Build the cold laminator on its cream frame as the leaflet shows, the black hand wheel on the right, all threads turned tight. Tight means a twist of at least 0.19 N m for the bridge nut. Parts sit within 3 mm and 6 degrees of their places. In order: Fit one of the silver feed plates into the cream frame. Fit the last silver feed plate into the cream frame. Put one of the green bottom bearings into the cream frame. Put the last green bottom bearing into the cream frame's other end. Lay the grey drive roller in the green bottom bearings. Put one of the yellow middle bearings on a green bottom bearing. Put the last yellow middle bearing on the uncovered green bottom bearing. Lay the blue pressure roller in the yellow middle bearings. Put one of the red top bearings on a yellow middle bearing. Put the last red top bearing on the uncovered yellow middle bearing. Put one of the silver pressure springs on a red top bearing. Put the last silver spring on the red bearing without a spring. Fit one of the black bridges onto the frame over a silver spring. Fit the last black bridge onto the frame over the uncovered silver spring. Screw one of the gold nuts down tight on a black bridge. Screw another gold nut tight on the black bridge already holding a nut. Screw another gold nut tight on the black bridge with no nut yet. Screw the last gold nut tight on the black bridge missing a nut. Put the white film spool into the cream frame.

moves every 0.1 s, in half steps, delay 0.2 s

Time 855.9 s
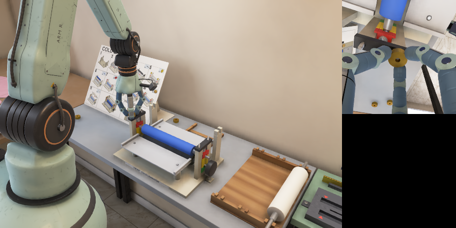C529 R464622469500600499410499456018t500481646i514508646m486510647e444492418

R502498498500620500500m516487489
R502498498500618498500i484491491
R500498498500618498500
R500498498500616500500
R500498498500618500500
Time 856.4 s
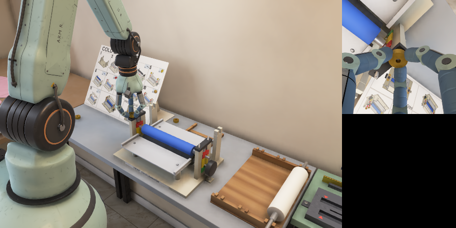C529 R464622470500600499421501561017t500482646i513509645m487510646e444492418

R500498498500618500500
R500498496500618500500
R500498496500616500500
R500498496500616500500
R500498496500618500500
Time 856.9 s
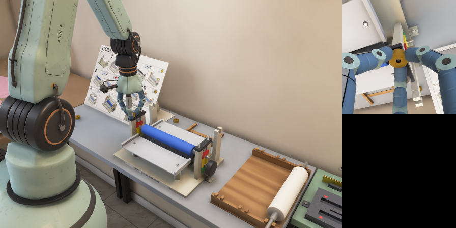C529 R465622470500600499520501598017t500483646i514509646m487510646e444493419

R498498496500620498500
R498500496500618498500
R498500496500616500500i484489490m516485489
R498498498500618500500
R498498498500618500500
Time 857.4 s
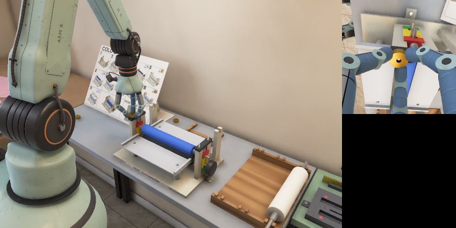C529 R465622470500600499596500526017t500483646i514509646m487510646e444493419

R498498498500618500500
R498498498500618500500
R498498498500618498500
R498498498500618498500
R498498500500618500500
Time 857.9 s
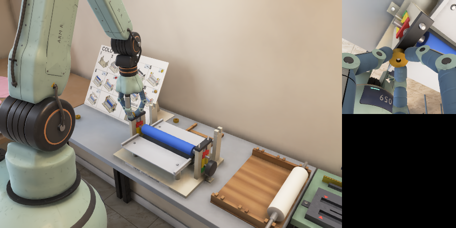C529 R465622469500600499566499425017t500482646i514508646m487510646e444493419

R498498500500610500500i483491490m514485489
R498498500500568500500
R498498500500526500500
hold
hold
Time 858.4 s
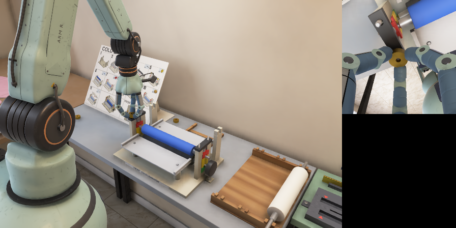C529 R465622469500600499486499401017t500482646i514509646m487509646e445493419

R500498500500492500500t500511495i487493493m512490493
R500498500500480500500t500504498i495498498m504496498
R498498500500444500500t500499500i501500500m499501500
R498500500500408500500t500497500i503501500m498502500
R498500500500390500500t500495500i504502500m496502500
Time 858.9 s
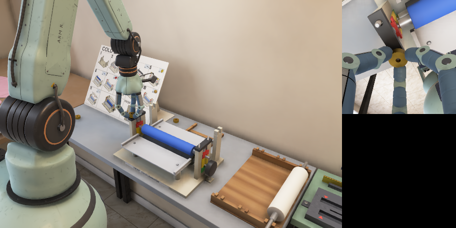C529 R465622469500600499506499400020t500481647i514510646m486510647e444492418

R500500500500388500500t500495500i506501500m494503500
R500500500500388500500t500497500i505501500m495502500
R500500500500388502500i503501500m497501500
R500500500500388502500
R500500500500386500500
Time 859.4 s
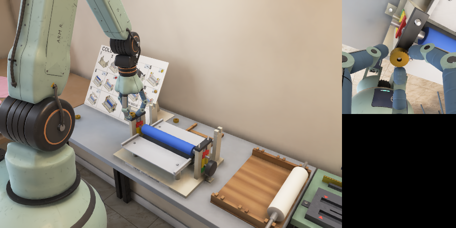C529 R464622469500600499584499446032t500475647i521512646m480513647e444492418

R500500500500388500500
R500500500498388500500
R500500500498390500500
R500500500500388500500
R500500500500388502500
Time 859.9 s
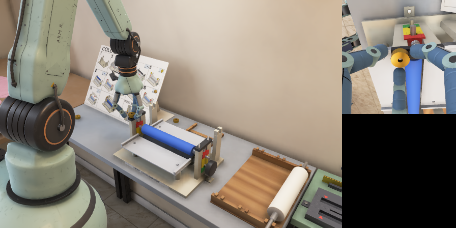C529 R464622469500600499582501557033t500476647i521512646m480513647e444492418

R500500500500386502500
R502500500500388500500
R500500500500388500500
R500500500500388500500
R500500500500388500500
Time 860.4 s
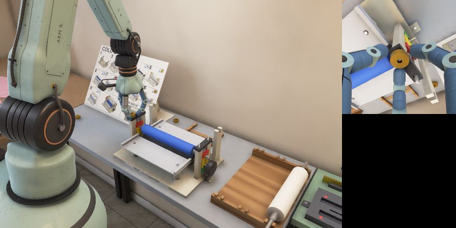C529 R465622469500600499501501600033t500476647i521512646m480513647e444492418

R500500500498390500500
R500500500498388500500
R500500500500386500500
R500500500500386500500
R500500500500388500500
